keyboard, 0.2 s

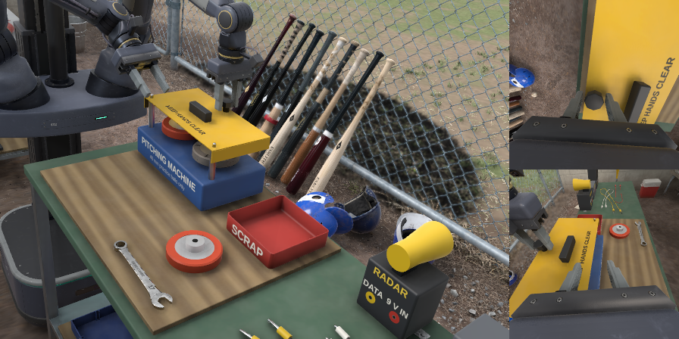R -191 496 1211, 60 58 -56, -68 0 -73, 48. L -12 531 1251, 0 100 0, -76 0 -65, 42. Base. Camera 736, 6 50 87, 99 -11 0

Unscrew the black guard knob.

L> s1 e2 z5
